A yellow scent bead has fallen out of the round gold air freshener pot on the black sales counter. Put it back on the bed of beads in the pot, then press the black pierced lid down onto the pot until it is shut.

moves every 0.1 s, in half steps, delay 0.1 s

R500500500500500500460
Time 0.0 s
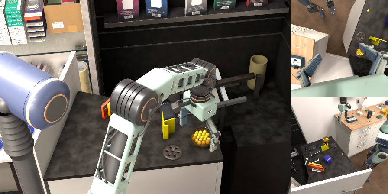C542 R534798530500600500440500580138e487695462

R489506505500496500460
R472518512500492500460
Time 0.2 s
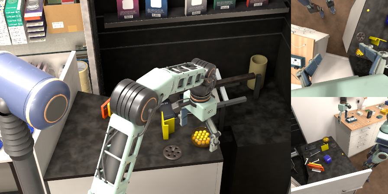C542 R534799530500600500439500580133e487695462

R450532523500488500460
R431544531500486500460
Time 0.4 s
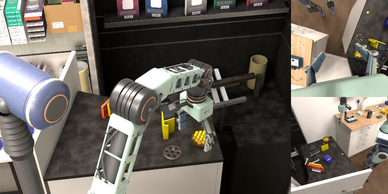C542 R530801532500600500437500577108e487695463

R422550538499484498460
R417554539499484498460
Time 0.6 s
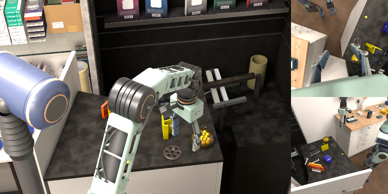C542 R521806535500600500432500574079e486696465

R414556538500484500461
R414556538501482502500
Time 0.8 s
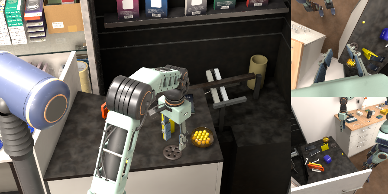C542 R512812539500600500428501569050e484697468

R415554540501484502500
R414554541500484500500
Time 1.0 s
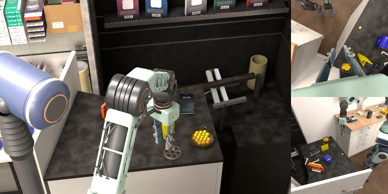C542 R503818544500600500423500564033e483699472

R414554541500482500500
R415556540500482500500
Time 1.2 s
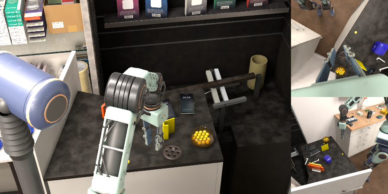C542 R493824548500600499419501559033e481701477

R424558534501484502500
R428564533503484500500
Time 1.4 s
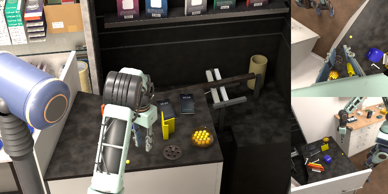C542 R484831552500600499416501554033e479704483

R439566528503484500500
R452570522500484500500
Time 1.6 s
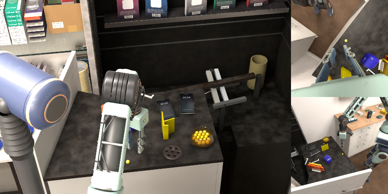C542 R477838555500600500413500549033e477708488

R470562513500486500500
R486550508503488500500
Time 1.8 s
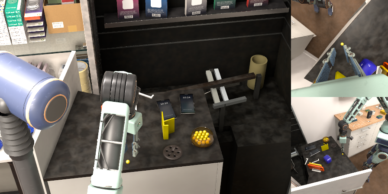C542 R472845557500600499410501544033e476713493

R494534502503492500500
R499520498
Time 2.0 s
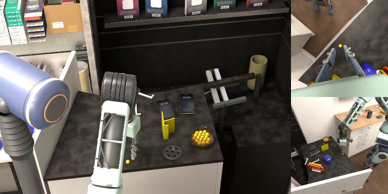C542 R471850558500600500408500540033e475716497

R501510502
hold
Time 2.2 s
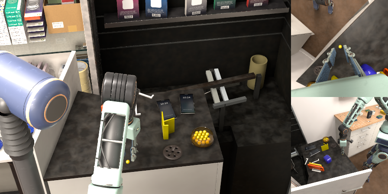C542 R470852558500600500408500539033e475717498

hold
hold
hold
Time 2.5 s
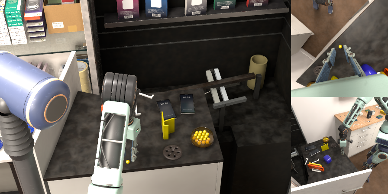C542 R471852558500600500408500539033e475717498

R496514501
R492526503
R495530503
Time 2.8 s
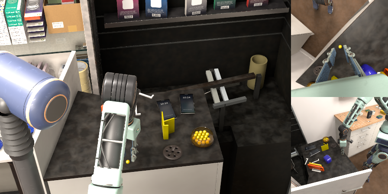C542 R470853558500600500408500539033e475718499

R498526501
R502522499
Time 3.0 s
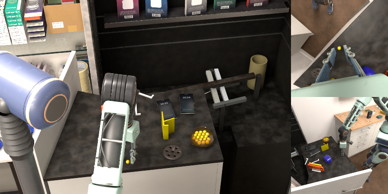C542 R470857558500600500408500539033e475720500

R500514500
R500506500
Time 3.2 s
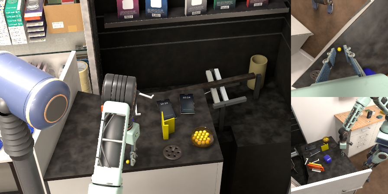C542 R470859558500600500408500539033e475721501

R500502500
R500502500500500500478
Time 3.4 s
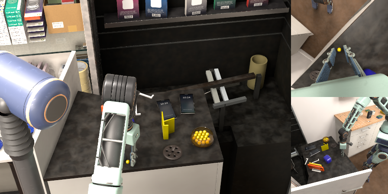C542 R470860558500600500408500539033e475722502

hold
hold
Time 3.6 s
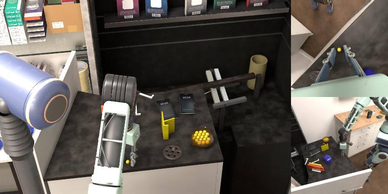C542 R469860558500600501408500539031e475722502

hold
hold
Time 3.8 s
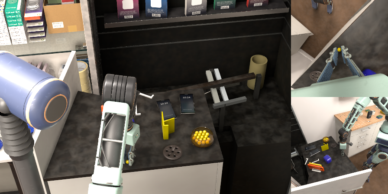C542 R470860558500600500408500539014e475722502

hold
R500496500500500500496
R500480500
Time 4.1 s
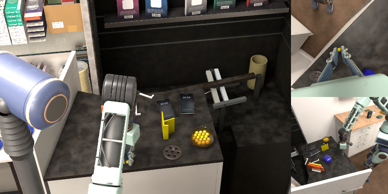C542 R470860558500600500408500539014e475722502

R500460500
R500440500
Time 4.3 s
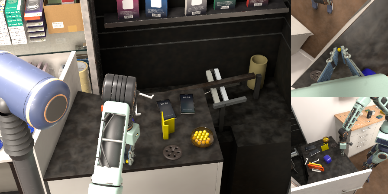C542 R470858558500600500408500539014e475721501

R506430501
R526434509
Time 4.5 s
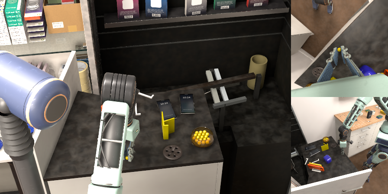C542 R470852558500600501408500539014e475717498

R551446518498500501500
R577470527
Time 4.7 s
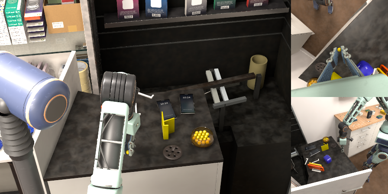C542 R472844559500600501408500539014e476714495

R593492532
R600502535
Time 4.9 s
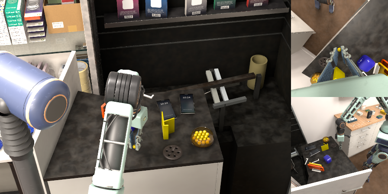C542 R480840562500600500408500539014e480714494

R602502534
R599502533
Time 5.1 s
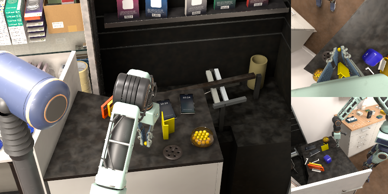C542 R491841566499600500408500539014e485718496

R600502535
R600504535
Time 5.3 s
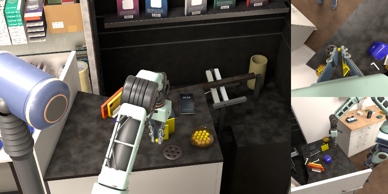C542 R502841569499600500408499539014e490722497

R600502535
R597502534
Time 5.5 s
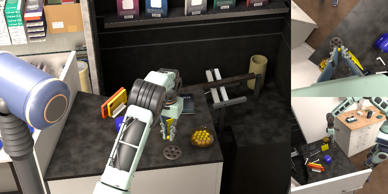C542 R513841573499600500408500540014e495727499

R600502535
R592504533
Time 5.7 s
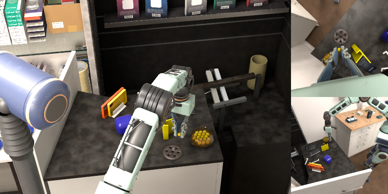C542 R524841577499600500408499540014e500734501

R579502530
R560506524
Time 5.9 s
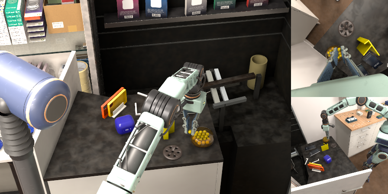C542 R534842581499600500408499540014e504742504

R540508516500498497500
R521510509
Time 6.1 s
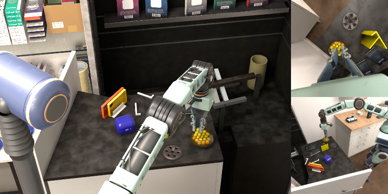C542 R541842583499600500408499540014e506750505

R506510505
R501508502
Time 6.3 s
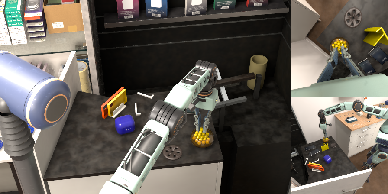C542 R544843584500600500408500539014e506755506

hold
hold
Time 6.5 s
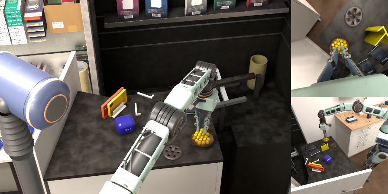C542 R544844584500600500408500539014e506755507

hold
hold
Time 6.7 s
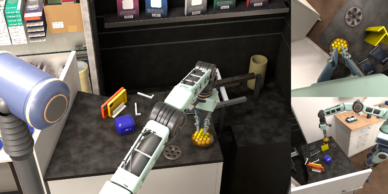C542 R544844584500600500408500539014e506755507

R503514498
R505528494
R504534495
